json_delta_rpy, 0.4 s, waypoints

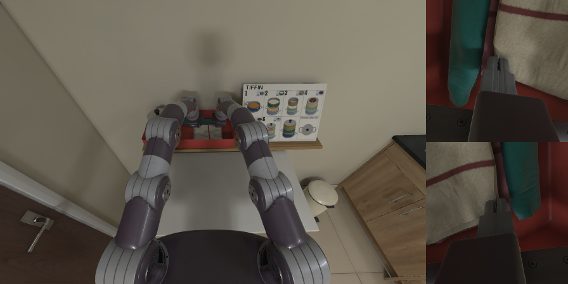R 707 -30 392, 39 11 -92, 92 -2 39, 3. L 704 92 392, 38 -7 -92, -92 -2 -38, 2. Base. Head 0 48. Camera 24 0 1010, 67 0 -75, 0 -100 0

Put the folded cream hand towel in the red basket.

{"right": {"position": {"x": -0.7, "y": -0.6, "z": -0.1}, "grip": 0.17}, "left": {"position": {"x": -0.2, "y": 0.0, "z": -0.3}, "grip": 0.17}, "base": {"forward": 0.1, "left": -0.5, "turn_left": 0.0}}
